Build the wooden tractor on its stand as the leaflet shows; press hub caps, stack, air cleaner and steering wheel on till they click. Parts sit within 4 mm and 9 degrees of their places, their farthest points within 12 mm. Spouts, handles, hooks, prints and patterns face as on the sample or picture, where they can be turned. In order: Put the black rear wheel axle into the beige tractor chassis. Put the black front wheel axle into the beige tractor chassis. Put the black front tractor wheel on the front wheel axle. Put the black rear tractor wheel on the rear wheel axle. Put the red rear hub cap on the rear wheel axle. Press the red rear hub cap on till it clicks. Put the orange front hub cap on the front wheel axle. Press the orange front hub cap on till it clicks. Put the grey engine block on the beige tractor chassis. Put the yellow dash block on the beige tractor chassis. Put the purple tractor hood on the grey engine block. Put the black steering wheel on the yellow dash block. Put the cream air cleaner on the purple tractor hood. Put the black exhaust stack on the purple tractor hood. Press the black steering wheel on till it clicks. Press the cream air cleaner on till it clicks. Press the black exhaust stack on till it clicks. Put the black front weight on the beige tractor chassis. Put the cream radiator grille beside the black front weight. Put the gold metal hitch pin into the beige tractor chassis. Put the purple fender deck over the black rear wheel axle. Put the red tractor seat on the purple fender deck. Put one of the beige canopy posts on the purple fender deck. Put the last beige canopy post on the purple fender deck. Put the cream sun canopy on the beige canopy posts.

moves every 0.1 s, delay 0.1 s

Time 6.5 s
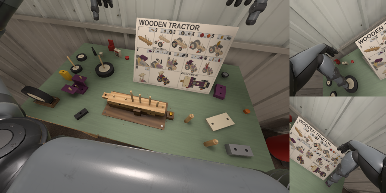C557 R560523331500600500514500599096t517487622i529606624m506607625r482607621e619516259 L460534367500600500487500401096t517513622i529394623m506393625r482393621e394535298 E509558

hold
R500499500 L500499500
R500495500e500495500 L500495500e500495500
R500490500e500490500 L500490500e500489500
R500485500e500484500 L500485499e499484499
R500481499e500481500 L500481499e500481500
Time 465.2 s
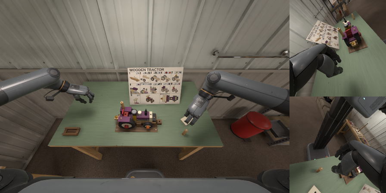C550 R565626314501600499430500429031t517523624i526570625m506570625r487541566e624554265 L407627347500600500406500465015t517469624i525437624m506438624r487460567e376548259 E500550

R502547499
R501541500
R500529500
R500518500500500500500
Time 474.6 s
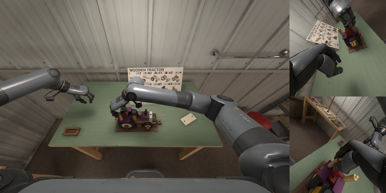C550 R463629324497600497403496475007t517533623i525560624m506555624r486543556e571580304 L407627347500600500406500465015t517469624i525437624m506438624r487460567e376549260 E500550

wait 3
Rm500495498
hold
hold
Rt501508498i499494498m500497499
R501504499t500499500i500499500m500499500
Ri500501500m500501500
Rt500499500i500502500m500502500
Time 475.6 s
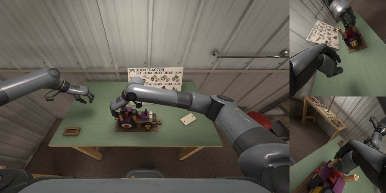C550 R463629324497600497403496475010t516531623i525561625m506555624r486543556e571580304 L407627347500600500406500465015t517469624i525437624m506438624r487460567e376549259 E500550

Rt500499500i500502500m500503500
R500500499t500498500i500502500m500503500
Rt500495500i500504500m500509500r500499504
R500498500t500496500i500503500m500509500r500498506
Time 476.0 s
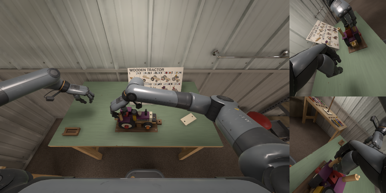C550 R463630324497600497403497475015t516530623i525564624m506559624r486543557e571580304 L407627347500600500406500465015t517469624i525437624m506438624r487460567e376549259 E500550

R500494500t500498500m500506501r500498507
R500488500r500499505
R500481500r500500504
R501476500t501497500i500503500m500503500e503488505
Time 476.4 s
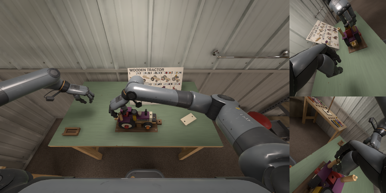C550 R463625324497600497403497475023t516527623i525566625m506567625r487540565e572578304 L407627347500600500406500465015t517469624i525437624m506438624r487460567e376549259 E500550

R501478500t501491501i501509500m500509500e503488505
R502484500500501500500t500486500i501514500m500514500
R507488501500503500500t500483500i502516500m500516500
R515491503500505500500t500483500i502517500m500517500
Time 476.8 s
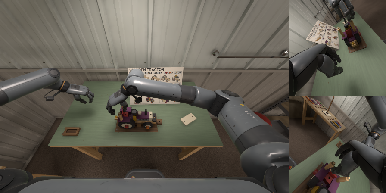C550 R464618324497600497403496476045t517516624i526578625m506578625r487541566e573575306 L407627347500600500406500465015t517469624i525437624m506438624r487460567e376548259 E500550

R525493504500507500500t500488500m500511500
R534495504500510500500
R543497505500513500500
R550499506500515499500
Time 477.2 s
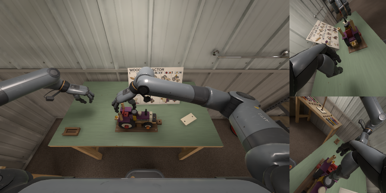C550 R476615326497600498401496489073t517502624i528592625m506592625r487541566e583574303 L407627347500600500406500465015t517469624i525437624m506438624r487460567e376548259 E500550

R554500507499516499500
R555500508499517499500
R555501508500517499500
R556501507500517500500e538483464
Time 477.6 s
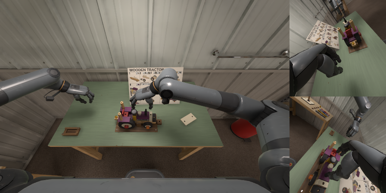C550 R499615329497600498401497514074t517501623i528592625m506592625r487541566e602572291 L407627347500600500406500465015t517469624i525437624m506438624r487460567e376548259 E500550

R556500507500517500500e534480463
R555500508500517499500e530478463
R555500508499517499500e526475463
R555500508499517499500e522471464
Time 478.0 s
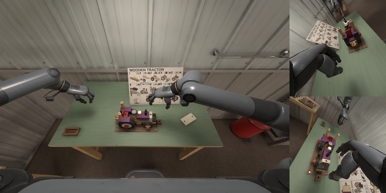C550 R522615333497600499408497538074t517501623i528592625m506592625r487541566e618564275 L407627347500600500406500465015t517469624i525437624m506438624r487460567e376549259 E500550

R555500507500517499500
R555500507500517499500
R556500508499517500500
R555500508499517500500
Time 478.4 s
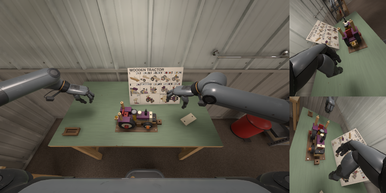C550 R546615336497600499420498561074t517501623i528592625m506592625r487541566e626551260 L407627347500600500406500465015t517469624i525437624m506438624r487460567e376549259 E500550

R555501508500517499500
R552503507500516499500
R547509506500514500500
R539516505500512500500
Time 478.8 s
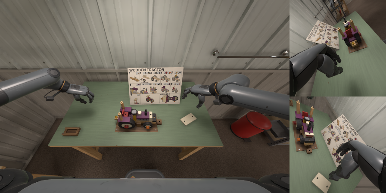C550 R569616340497600499438499578074t517501623i528592625m506592625r487541566e627537250 L407627347500600500406500465015t517469624i525437624m506438624r487460567e376549259 E500550

R530526504499509499500
R522535503500507499500
R513544502
R506550501500502500500
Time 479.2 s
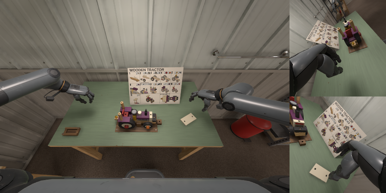C550 R581628342497600499448499585074t517501623i528592625m506592625r487541566e627539248 L407627347500600500406500465015t517469624i525437624m506438624r487460567e376549259 E500550

R502555500
R500555500
R500550500
R500543500
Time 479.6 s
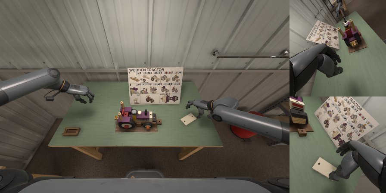C550 R581653342497600499449499586074t517501623i528592625m506592625r487541566e627561251 L407627347500600500406500465015t517469624i525437624m506438624r487460567e376548259 E500550

R500530499
R500518499
R500508500
hold
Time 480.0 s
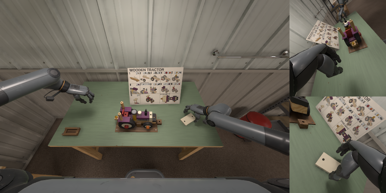C550 R582663342497600499449499586074t517501623i528592625m506592625r487541566e625568252 L407627347500600500406500465015t517469624i525437624m506438624r487460567e376548259 E500550

hold
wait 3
R500501500
R500504500
R501508499
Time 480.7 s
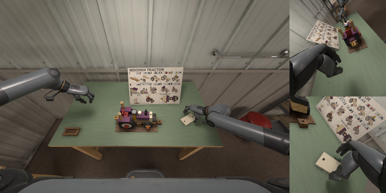C550 R581663342497600499449499586074t517501623i528592625m506592625r487541566e625568252 L407627347500600500406500465015t517469624i525437624m506438624r487460567e376549259 E500550

R501511499501499499500t500503500i500497500m500497500
R500515499t500506501m500498500
R500516499500500500500t500503500
R501513500t500505500i500497500m500497499
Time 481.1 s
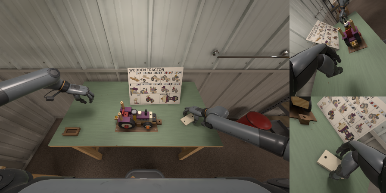C550 R582669342498600500448499585068t517505624i527590625m506590625r487541566e624572252 L407627347500600500406500465015t517469624i525437624m506438624r487460567e376549259 E500550

R500508500t500499500i500499500m500499500
R500504500t500498500
Ri500501500
hold
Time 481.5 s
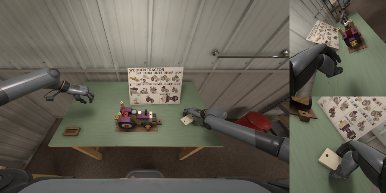C550 R582671342498600500448499586066t517506624i527589625m506589625r487541566e623574253 L407627347500600500406500465015t517469624i525437624m506438624r487460567e376549259 E500550

Rt500501500i500497500m500497500
Rt500507500i499491500m500492500
Rt500502500i500499500m500499500
Rt501511499i500496500m500496499r500500498
Rt501519498i499493499m500492498r500500497
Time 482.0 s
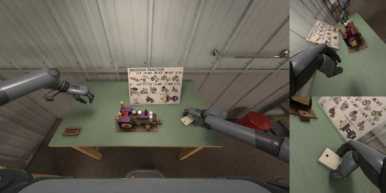C550 R582671342498600500448499586060t517508624i527584625m506585625r487541566e623574253 L407627347500600500406500465015t517469624i525437624m506438624r487460567e376549259 E500550

Rt501521498i499490500m500490499r500500497
Rt501520498i499489499m500490499r500500497
Rt501521497i499489499m500490499r500500497
Rr500500497
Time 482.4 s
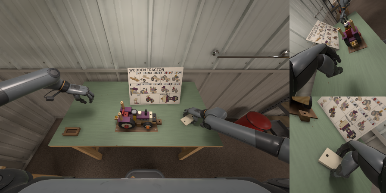C550 R582671342498600500448499586053t517512623i527581625m506581624r487541562e623574253 L407627347500600500406500465015t517469624i525437624m506438624r487460567e376549259 E500550

R500499501r500500497
R500496501t502521497
R498491500r500501498
R494486499500498500500
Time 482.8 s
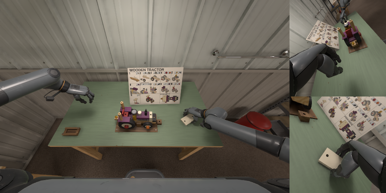C550 R582670342498600500448499586052t516512623i527581625m506581625r487541559e623574252 L407627347500600500406500465015t517469624i525437624m506438624r487460567e376549259 E500550

R484479499500495500500
R472473499500493500500r500501499
R462470499500491500500
R457469498500489500500e500490511
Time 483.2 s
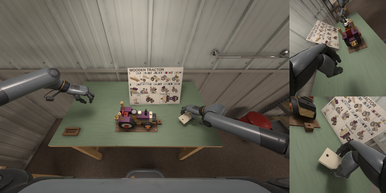C550 R573661341498600500442499581052t516512623i527581625m506581625r487542557e624570253 L407627347500600500406500465015t517469624i525437624m506438624r487460567e376549259 E500550

R454469498500489501500e499491514
R455468498500489501500
R455469497500489500500
R455468497500489500500
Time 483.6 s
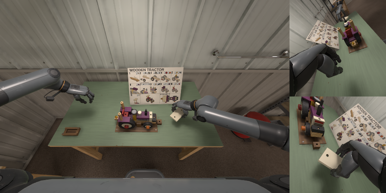C550 R554647340498600500429499571052t516512623i527581625m506581625r486542557e624566258 L407627347500600500406500465015t517469624i525437624m506438624r487460567e376549259 E500550

R455468498500489500500
R455468498499489501500
R455469498499488501500
R455469498500488500500
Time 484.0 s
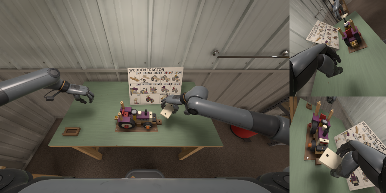C550 R535634338498600499419499558052t516512623i527581625m506581625r486542557e621567266 L407627347500600500406500465015t517469624i525437624m506438624r487460567e376549259 E500550

R455468498500489500500
R455468497500489501500
R454469497500489501500
R454471497500489500500
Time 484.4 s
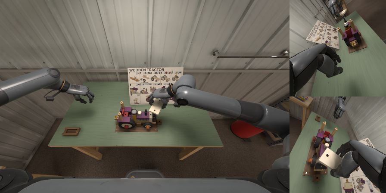C550 R513619337498600498409499541052t516512623i527581625m506581625r486542557e612569281 L407627347500600500406500465015t517469624i525437624m506438624r487460567e376548259 E500550

R454476498500489500500
R453482498500489501500
R452490497500488501500
R451497497500488500500
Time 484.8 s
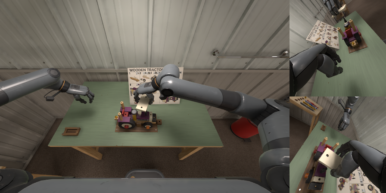C550 R495611336498600498404499528052t516512623i527581625m506581625r486542557e603570291 L407627347500600500406500465015t517469624i525437624m506438624r487460567e376548259 E500550

R449505497500487500500
R449510498500487501500
R453512498500489501500e459503518
R461511497500491501500
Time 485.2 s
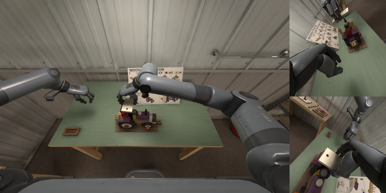C550 R474614334499600497400499509052t516512623i527581625m506581625r486542557e584573302 L407627347500600500406500465015t517469624i525437624m506438624r487460567e376548259 E500550

R473508498501493501500
R484505499501496500500
R493502500
hold
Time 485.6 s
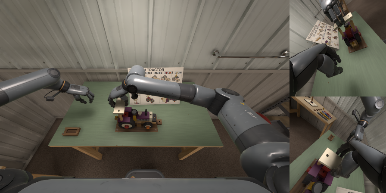C550 R463617334499600498400499500052t516512623i527581625m506581625r486542557e572573307 L407627347500600500406500465015t517469624i525437624m506438624r487460567e376549259 E500550

R501500500500500501500
hold
Rt503521497m500490498r500501499
hold
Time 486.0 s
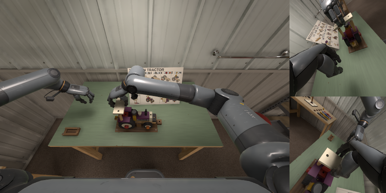C550 R463617334498600498400498500052t516512623i527581625m506581625r486542557e572574306 L407627347500600500406500465015t517469624i525437624m506438624r487460567e376549259 E500550

hold
hold
R500501500
R500503499500500499500
R501504499
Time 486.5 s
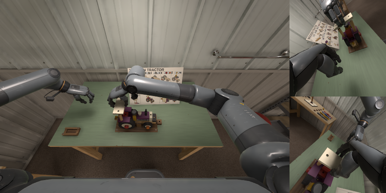C550 R463618334499600498400499500052t517512623i527581625m506581624r486543556e572574306 L407627347500600500406500465015t517469624i525437624m506438624r487460567e376549259 E500550

R500504500
R500504500
R500504499
R501504500
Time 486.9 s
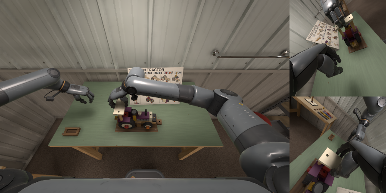C550 R463620334499600498400499500052t517512623i527581625m506581624r486543556e572574306 L407627347500600500406500465015t517469624i525437624m506438624r487460567e376549259 E500550

R501504500501501500500
R500504500
R500503500500500500500
hold
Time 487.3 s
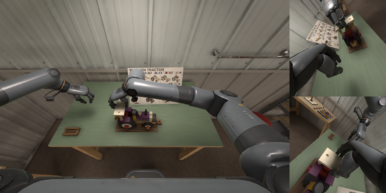C550 R463621334499600499400499501052t517512623i527581625m506581624r486543556e572575306 L407627347500600500406500465015t517469624i525437624m506438624r487460567e376549259 E500550

hold
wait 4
Rt501511499i500495500m500495499 Lt500506500i501494500m500494500
Rt500501500i500499500m500499500 Lt500511500i501489500m500488500
R501499500t500499500i500501500m500501500 Lt500516500i501485500m500484500
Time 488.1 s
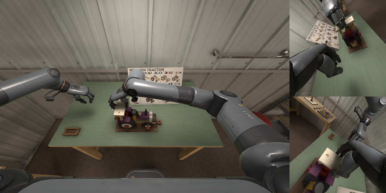C550 R463622334499600498400499500053t517512623i527581625m506581624r486543556e572575306 L407627347500600500406500465018t517470624i525436624m506436624r487460567e376549259 E500550

Rt500499500i500502500m500502500 Lt500517500i502483500m500483500
Rt500498500i500502500m500502500 Lt500518500i502483500m500483500
Rt500497500i500502500m500502500 Lt500518500i502483500m500483500
Rt500495500i500504500m500504500r500498504 Lt500518499i501484500m500483500
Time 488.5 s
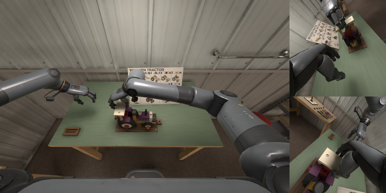C550 R464622334499600498400499500057t517510624i527584625m506584624r486543556e572575306 L407627347500600500406500465059t517491624i527415624m506415624r487460567e376549259 E500550

R500499500r500499505 Lt500516498i501487500m500484500
R500496500t500498500r500499505 Lm500489500
R501491500m500501500r500499505 Li500495499
R507483500500501500500r500499505
